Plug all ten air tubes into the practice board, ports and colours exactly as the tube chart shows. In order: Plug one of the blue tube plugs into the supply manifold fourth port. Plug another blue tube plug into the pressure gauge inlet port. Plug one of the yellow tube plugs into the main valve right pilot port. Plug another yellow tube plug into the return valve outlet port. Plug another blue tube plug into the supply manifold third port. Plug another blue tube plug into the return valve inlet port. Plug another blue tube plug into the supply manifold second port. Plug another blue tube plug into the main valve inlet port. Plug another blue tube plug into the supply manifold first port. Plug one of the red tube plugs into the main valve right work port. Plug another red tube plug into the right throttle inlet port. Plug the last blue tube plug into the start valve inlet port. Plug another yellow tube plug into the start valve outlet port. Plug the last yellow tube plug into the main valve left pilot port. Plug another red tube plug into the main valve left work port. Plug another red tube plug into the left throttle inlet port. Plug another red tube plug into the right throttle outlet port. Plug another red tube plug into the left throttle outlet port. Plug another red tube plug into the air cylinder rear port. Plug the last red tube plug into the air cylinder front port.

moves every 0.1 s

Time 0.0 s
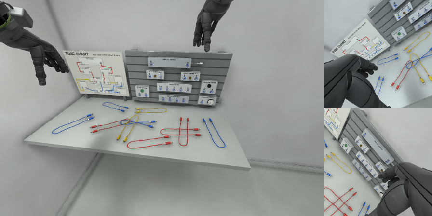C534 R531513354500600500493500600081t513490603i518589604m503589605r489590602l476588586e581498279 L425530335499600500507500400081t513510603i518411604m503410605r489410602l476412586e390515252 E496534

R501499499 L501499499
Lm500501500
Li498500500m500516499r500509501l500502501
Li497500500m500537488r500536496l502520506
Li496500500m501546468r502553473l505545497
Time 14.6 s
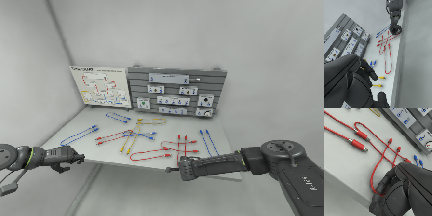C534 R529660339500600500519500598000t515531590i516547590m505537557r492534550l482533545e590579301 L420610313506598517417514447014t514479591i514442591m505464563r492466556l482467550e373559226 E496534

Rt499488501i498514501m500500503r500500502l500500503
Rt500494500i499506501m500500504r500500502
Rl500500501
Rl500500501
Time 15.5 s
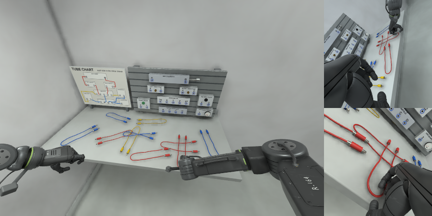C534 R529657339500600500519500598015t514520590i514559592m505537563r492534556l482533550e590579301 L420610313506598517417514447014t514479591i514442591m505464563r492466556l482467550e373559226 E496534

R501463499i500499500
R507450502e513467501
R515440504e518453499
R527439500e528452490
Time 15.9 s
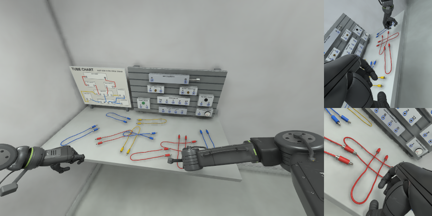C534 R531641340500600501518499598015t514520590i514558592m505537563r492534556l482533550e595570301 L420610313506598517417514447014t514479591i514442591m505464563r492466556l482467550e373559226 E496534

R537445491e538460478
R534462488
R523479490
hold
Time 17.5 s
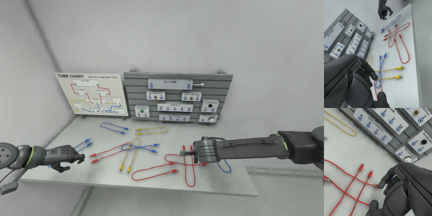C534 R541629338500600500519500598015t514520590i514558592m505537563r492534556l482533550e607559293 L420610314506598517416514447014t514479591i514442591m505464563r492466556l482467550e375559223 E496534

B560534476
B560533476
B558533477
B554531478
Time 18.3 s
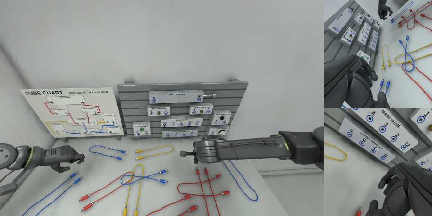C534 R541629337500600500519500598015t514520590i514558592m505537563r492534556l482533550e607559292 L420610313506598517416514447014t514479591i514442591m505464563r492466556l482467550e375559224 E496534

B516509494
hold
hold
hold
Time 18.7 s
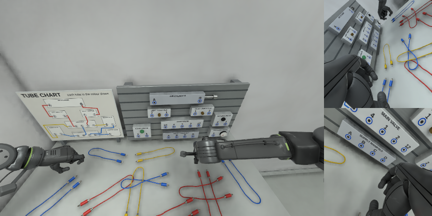C534 R541629337500600500519500598015t514520590i514558592m505537563r492534556l482533550e606559294 L420610313506598517416514447014t514479591i514442591m505464563r492466556l482467550e373559226 E496534

hold
hold
hold
hold
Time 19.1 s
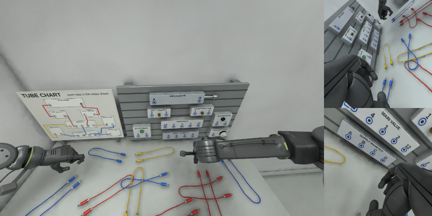C534 R541629337500600500519500598015t514520590i514558592m505537563r492534556l482533550e606559294 L420610313506598517416514447014t514479591i514442591m505464563r492466556l482467550e373559226 E496534

hold
E501503
E505520
E510545
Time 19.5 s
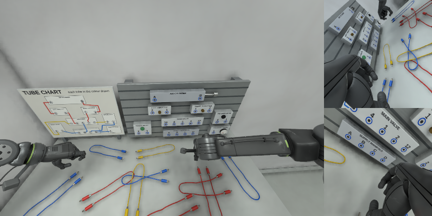C536 R542628337500600500520500598015t514520590i514558592m505537563r492534556l482533550e606558294 L421609315506598517416514448014t514479591i514442591m505464563r492466556l482467550e373558228 E497537

E514565
E514565
E510545
hold
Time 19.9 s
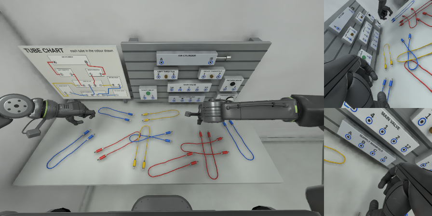C550 R548623338500600500525500597015t514520590i514558592m505537563r492534556l482533550e610553291 L426604322507598517413514453014t514479591i514442591m505464563r492466556l482467550e373553238 E500551

hold
hold
hold
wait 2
R523504497502513505500
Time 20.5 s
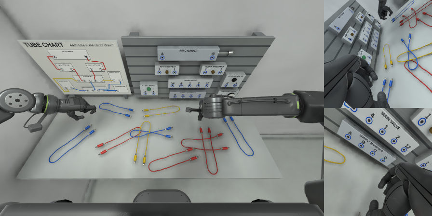C551 R548623338500600500525500597015t514520590i514558592m505537563r492534556l482533550e610553290 L426604322507598517413514453014t514479591i514442591m505464563r492466556l482467550e373553239 E500552

R545508494504526510500
R566509490506536513500
R575508488508539513500e535506450
R578507488509540512500e530504450
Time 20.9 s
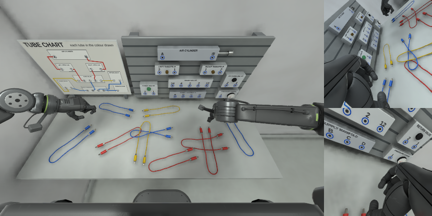C551 R565625336489599507555500584015t514520590i514558592m505537563r492534556l482533550e619556278 L426604322507598517413514453014t514479591i514442591m505464563r492466556l482467550e373553239 E500552

R576509488510541511500e525501454
R571514492511542509500
R563521497512542508500
R549534505513540506500
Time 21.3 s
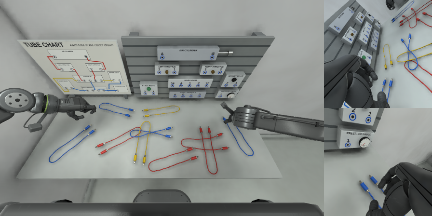C551 R588629335484596525586501550015t514520590i514558592m505537563r492534556l482533550e626557266 L426604323507598517413514453014t514479591i514442591m505464563r492466556l482467550e373553239 E500552

R534542512512536504500
R519535511509526502500
R508521507
hold
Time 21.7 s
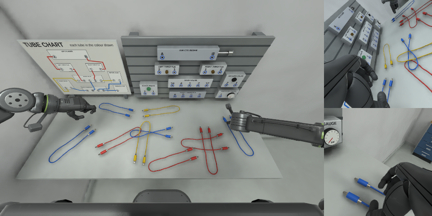C551 R597640338491592539598501520015t514520590i514558592m505537563r492534556l482533550e623562270 L426604323507598517413514453014t514479591i514442591m505464563r492466556l482467550e373553239 E500552

hold
hold
hold
hold
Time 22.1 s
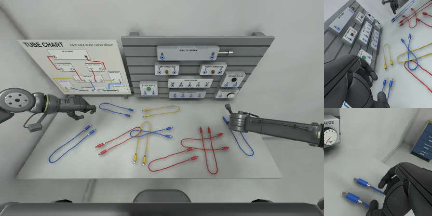C551 R597641338492591540598501519015t514520590i514558592m505537563r492534556l482533550e623563271 L426604323507598517413514453014t514479591i514442591m505464563r492466556l482467550e373553239 E500552

hold
R499499500
hold
hold
hold
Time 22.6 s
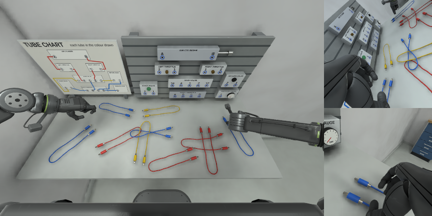C551 R597641339492591540598501519015t514520590i514558592m505537563r492534556l482533550e623563271 L426604323507598517413514453014t514479591i514442591m505464563r492466556l482467550e373553239 E500552

R498505507t500503500i500497500
R495510515t500502500i500498499
R494516520500499499500t500507498i501493497m500500498r500500498l500500499
R494520520t500501500i500499500m499500500r500500499l499500500
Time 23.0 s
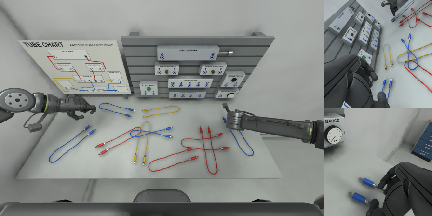C551 R595643342492591540598500519010t514523590i515555591m505537562r492534555l482533550e620564275 L426604323507598517413514453014t514479591i514442591m505464563r492466556l482467550e373553239 E500552

R496522515t501504499i501495499m500500499r500500499l500500499e485510519
R497522510t500499501i499502501m500500501r500500501l500500501
R498519505
R499516502t500498501
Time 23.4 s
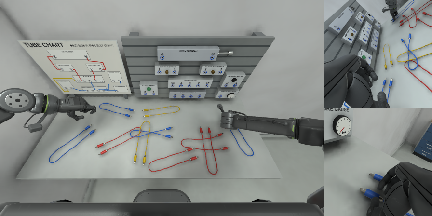C551 R594651347492592539598500520008t514525590i515554591m505537562r492534555l482533550e616568280 L426604322507598517413514453014t514479591i514442591m505464563r492466556l482467550e373553239 E500552

hold
hold
R500501499
hold
hold
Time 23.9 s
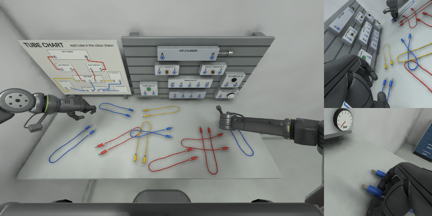C551 R594653347492591540598500520009t515524590i515555591m505537562r492534556l482533550e615569281 L426604323507598517413514453014t514479591i514442591m505464563r492466556l482467550e373553239 E500552

Rt500505500i501496500
hold
Ri501496500
Ri500496500
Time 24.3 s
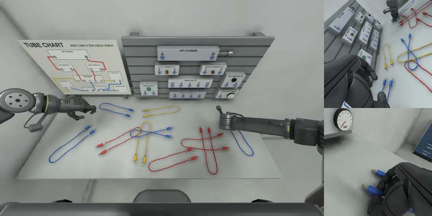C551 R594653347492591540598500520004t515528591i515551591m505537562r492534556l482533550e615569281 L426604323507598517413514453014t514479591i514442591m505464563r492466556l482467550e373553239 E500552

Rt500497500i499500500
Rt500503498i500495498m500500499r500500499l500500499
Rt501509495i502490495m500500497r500500497l501500498
Rt501511495i502489494
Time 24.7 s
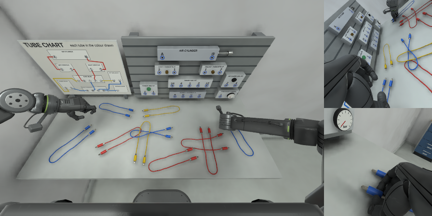C551 R594653347492592540598500520002t515528589i515549591m505537560r492534554l482533549e615569281 L426604323507598517413514453014t514479591i514442591m505464563r492466556l482467550e373553239 E500552

Rt500505497i501495497m500500497l501500498
Rt500505498i501495498m500500497r500500498l501500498
R500497499r500500498
R500493500t501506498m500500497r500500498l500500498
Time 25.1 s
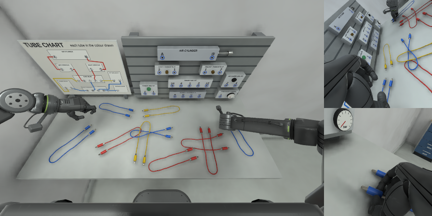C551 R594653347492592540598500520002t514528590i515549591m505537557r492534551l483533547e615569281 L426604322507598517413514453014t514479591i514442591m505464563r492466556l482467550e373553239 E500552

R500487500i501494497r500500498l500500498
R500482499
R501482499m500500498r500500498l500500498
hold
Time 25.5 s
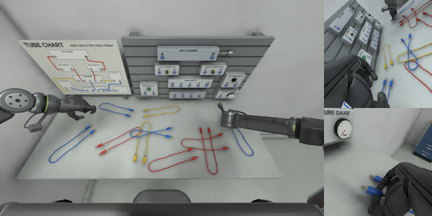C551 R594648347492591540598500520002t515528590i515549591m505537554r492534549l482533544e616567280 L426604322507598517413514453014t514479591i514442591m505464563r492466556l482467550e373553239 E500552

hold
R500498499m500501499r500501499l500501499
R500499499
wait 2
Rr499501499l500501499
R499495499502500506500
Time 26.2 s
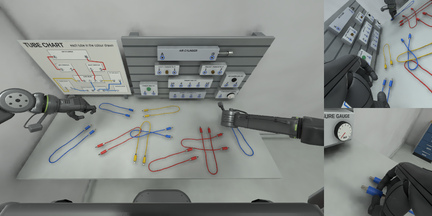C551 R594647347492591540598500520002t515528590i515549591m505538553r492535548l482534543e617567279 L426604323507598517413514453014t514479591i514442591m505464563r492466556l482467550e373553239 E500552

R496487500505501515500
R491480501507502524500
R485477502508503530500e516486478
R478477505507503533500t501508497i501492496r500501500
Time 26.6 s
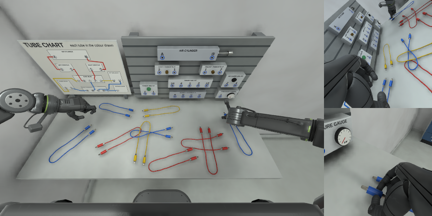C551 R591642348475586545596519518002t515528590i515549591m505538553r491535547l482535542e621564274 L426604322507598517413514453014t514479591i514442591m505464563r492466556l482467550e373553239 E500552

R471480507505504534500t502509496i502491495
R466483510504504534500t501511495i502489494
R462487512502504534500t502512495i503488494
R461490514501504534500t502513494i502487493
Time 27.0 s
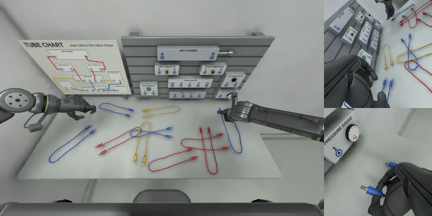C551 R580636351448569551584552516002t515529590i515548591m505538553r491536547l482535542e623562271 L426604323507598517413514453014t514479591i514442591m505464563r492466556l482467550e373553239 E500552

R460494517499505534500t502514493i503487492
R460497519498505534500e490506516
R462500522496504534500e487507520
R465503525494504534500e485509521
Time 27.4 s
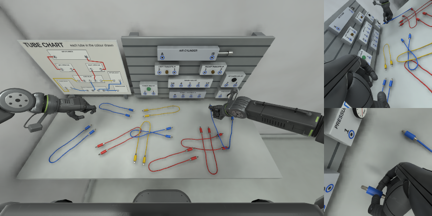C551 R566635357429547553560580510001t515529590i515548591m505538553r491536547l482535542e620564275 L426604323507598517413514453014t514479591i514442591m505464563r492466556l482467550e373553239 E500552

R470506528493504533500e481515523
R475509531494504529500e478520524
R481511534496503521500
R488511530498502513500
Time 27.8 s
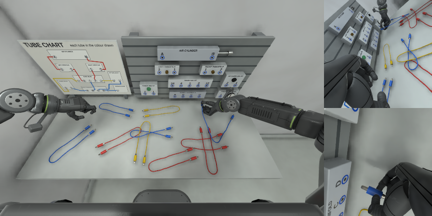C551 R557636366419526553531595502001t515529590i515548591m505538553r491536547l482535542e614569282 L426604322507598517413514453014t514479591i514442591m505464563r492466556l482467550e373553239 E500552

R493507519
hold
R499501502
R500500500500500500500t502510496i502490495m500500499
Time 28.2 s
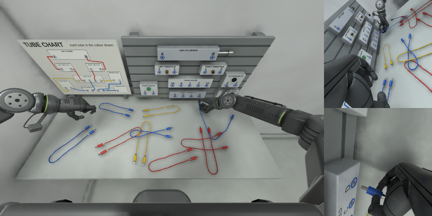C551 R555638371418521553526597501001t515529590i515548591m505538553r491536547l482535542e610573285 L426604322507598517413514453014t514479591i514442591m505464563r492466556l482467550e373553239 E500552

Rt501506498i501494497r500500499
hold
hold
R501499502498500500500
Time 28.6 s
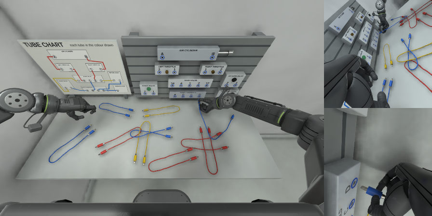C551 R555638371418522553526597500002t515528590i515549592m505538552r491536547l482535542e610573285 L426604322507598517413514453014t514479591i514442591m505464563r492466556l482467550e373553239 E500552

R502499504496500500500
R502499506496500501500
R502499505
R501499503
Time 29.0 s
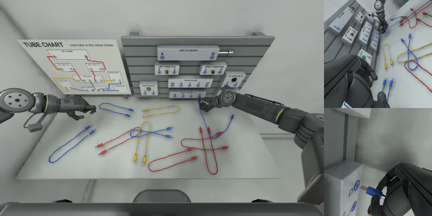C551 R556638373418523552525597497002t515528590i515548592m505538552r491536546l482535542e609573286 L426604322507598517413514453014t514479591i514442591m505464563r492466556l482467550e373553239 E500552

hold
hold
hold
hold
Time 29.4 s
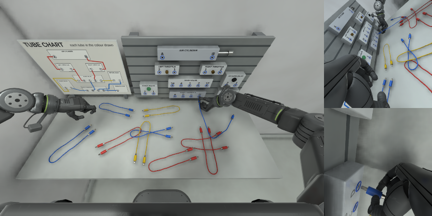C551 R556638374418523552525597497002t515528590i515548592m505538552r491536546l482535542e608574287 L426604322507598517413514453014t514479591i514442591m505464563r492466556l482467550e373553239 E500552

hold
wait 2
R501498499
R502497499
hold
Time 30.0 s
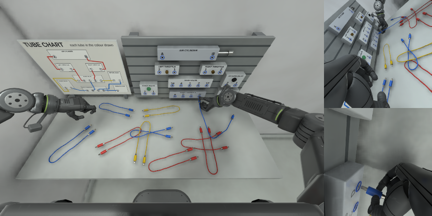C551 R556638374418523552525597497002t515528590i515548592m505538552r491536546l482535542e609573287 L426604322507598517413514453014t514479591i514442591m505464563r492466556l482467550e373553239 E500552

R501497499
hold
hold
hold
R500500502
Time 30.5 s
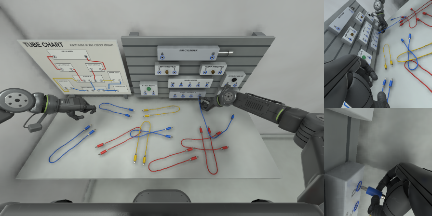C551 R556637374418523552525597497002t515528590i515548592m505538552r491536546l482535542e609573286 L426604322507598517413514453014t514479591i514442591m505464563r492466556l482467550e373553239 E500552

R501500505
R502499505
R503498504
R503498502
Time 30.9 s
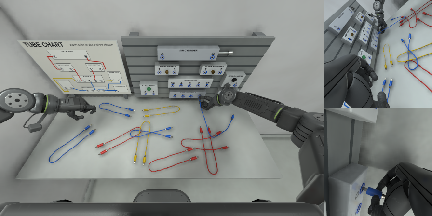C551 R557637375418523552525597497002t515528590i515549592m505538552r491536546l482535542e608574287 L426604322507598517413514453014t514479591i514442591m505464563r492466556l482467550e373553239 E500552

hold
hold
Rt501509496i502491496
Rt501511495i502490495
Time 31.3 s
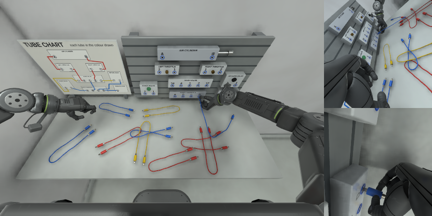C551 R557637376418523552525597497002t514529590i516549592m505538552r491536546l482535542e608574287 L426604322507598517413514453014t514479591i514442591m505464563r492466556l482467550e373553239 E500552

Rt501512494i502489494
R500499501t503517490i503484489m500500501r500500501l500500501
R500499502t503520487i504481486
R500499504t503518489i504482488
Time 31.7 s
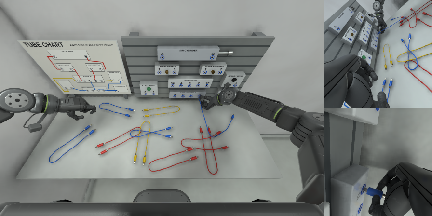C551 R557637376418523552525597497001t514529590i515549592m505538553r492536547l481535543e607574288 L426604323507598517413514453014t514479591i514442591m505464563r492466556l482467550e373553239 E500552

R500499505t503520487i504481486r500500499
R500499506
R500498506
R501498507t504520488
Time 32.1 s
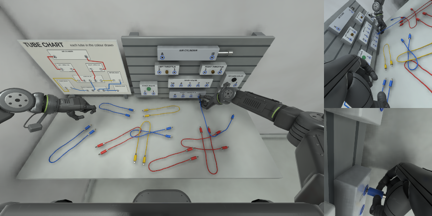C551 R557637378418523552525597496001t513530590i515549592m505538553r492536547l481535543e606574289 L426604323507598517413514453014t514479591i514442591m505464563r492466556l482467550e373553239 E500552

R500498508
R500498508
hold
hold
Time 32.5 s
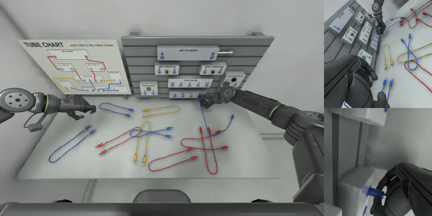C551 R557637379418523552525597496001t512530590i515549592m505538553r492536547l481535543e605575290 L426604323507598517413514453014t514479591i514442591m505464563r492466556l482467550e373553240 E500552

hold
hold
R500498500t505518489i504481488m500500499
R500498498t505514493i503485492l500500499
R500498497t504511495i502488494
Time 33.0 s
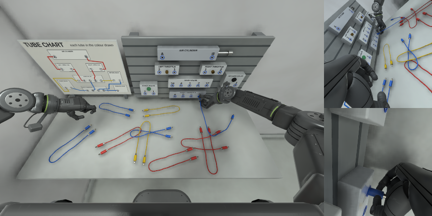C551 R557637378418523552525597496001t513530590i515549592m505538552r492536547l481535543e605575289 L426604323507598517413514453014t514479591i514442591m505464563r492466556l482467550e373553239 E500552

R500498498500500500500t503509496i502490495
Rt502508497i501491496
Rt502506497i500492496
R499498499i501493496
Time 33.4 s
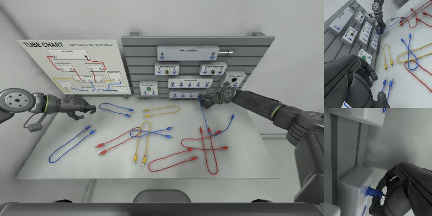C551 R557637378418523552525597496002t514529591i516549592m505538552r492536546l481535542e606574289 L426604322507598517413514453014t514479591i514442591m505464563r492466556l482467550e373553239 E500552

Rt502505498i501494497
Rt501505498m500500501r500500501l501500501
hold
Rt501504498i501495498m500500502r500500501
Rt500499500i499501499m500499504r500498502l500500502
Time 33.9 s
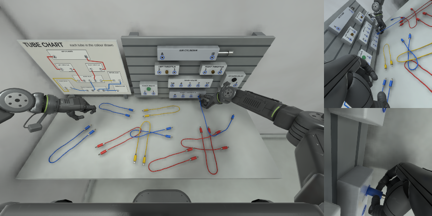C551 R557637378418523552525597496002t514529591i516549592m505538553r492536547l482535543e606574289 L426604322507598517413514453014t514479591i514442591m505464563r492466556l482467550e373553239 E500552

Rt500494500i499507499m500498507r500499504l501498504
Rt500492501i498509499m500499507r500499507l500499504
Rt500493501i499508500m500500505
Rt500497499i499503500l500500501
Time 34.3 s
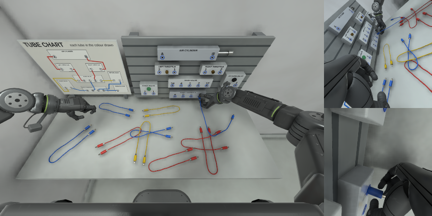C551 R557637378418523552525597496013t514521591i514558591m505536561r492534554l482534547e606574289 L426604322507598517413514453014t514479591i514442591m505464563r492466556l482467550e373553239 E500552

Rt500499499l500500501
Rm500501501r500500501l500500501
Rl500500501
Rl500500501
R504499494
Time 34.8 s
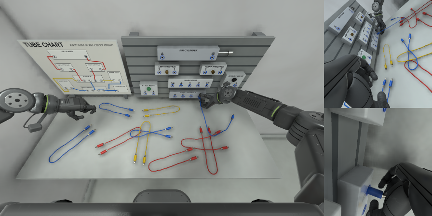C551 R557637378418523552525597496014t514521590i514558591m505537562r492534555l482534549e606574289 L426604322507598517413514453014t514479591i514442591m505464563r492466556l482467550e373553239 E500552

R510497486
R517495476500500499500l501499501
R523493467501500498500
R530491457503500492500
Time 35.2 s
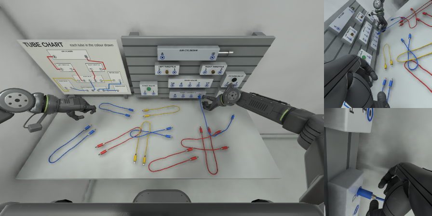C551 R562636372419524553526596496015t514521590i514558591m505537562r492534555l482533550e612572284 L426604322507598517413514453014t514479591i514442591m505464563r492466556l482467550e373553239 E500552

R538488445506499481500
R547485438509498471500
R554483436510497463500
R560483443510497457500
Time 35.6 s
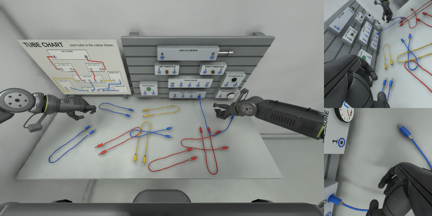C551 R576633354426541554551586504015t514521590i514558591m505537562r492534556l482533550e624562268 L426604322507598517413514453014t514479591i514442591m505464563r492466556l482467550e373553239 E500552

R564485453508497453500
R563491466506498450500
R559499478503498448500
R549513492499499448500e496505513
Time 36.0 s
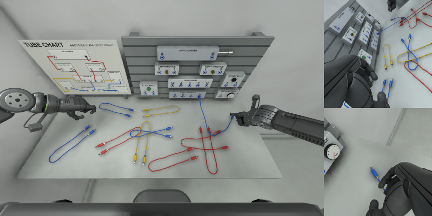C551 R597631342454569556587548512015t514520590i514558591m505537562r492534556l482533550e629558256 L426604323507598517413514453014t514479591i514442591m505464563r492466556l482467550e373553240 E500552

R538529506496500450500e485516539
R524531513496500459500
R512523511497500473500
hold
